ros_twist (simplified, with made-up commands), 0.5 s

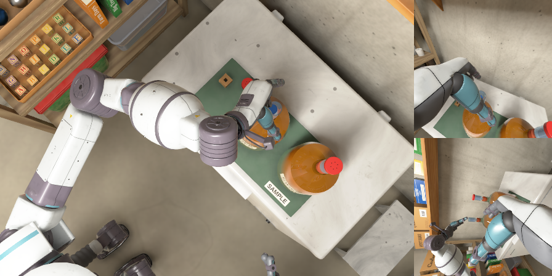R 558 -207 397, 30 94 17, 89 -21 -41, 119, tips 21 -14 152, 30 130 154, 6 130 155. L 873 70 410, 42 -40 -82, -68 -73 1, 82, tips 21 12 153, 21 -126 154, 9 -55 93. Base. Camera 617 33 1403, 7 9 -99, 79 -61 0

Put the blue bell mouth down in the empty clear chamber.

right_twist: {linear: {x: 0.000, y: 0.000, z: 0.000}, angular: {x: 0.00, y: 0.00, z: 0.00}}
right_gripper: {position: 0.119}
right_thumb: {thumb_x: 0.000, thumb_y: 0.000, thumb_z: 0.000}
right_index: {index_x: 0.000, index_y: 0.000, index_z: 0.000}
right_middle: {middle_x: 0.000, middle_y: 0.000, middle_z: 0.000}
left_twist: {linear: {x: -0.084, y: -0.075, z: -0.019}, angular: {x: 0.27, y: 0.29, z: 0.00}}
left_gripper: {position: 0.081}
left_thumb: {thumb_x: 0.000, thumb_y: 0.000, thumb_z: 0.000}
left_index: {index_x: 0.000, index_y: 0.000, index_z: 0.000}
left_middle: {middle_x: 0.000, middle_y: 0.000, middle_z: 0.000}
cmd_vel: {linear: {x: 0.000, y: 0.000}, angular: {z: 0.000}}
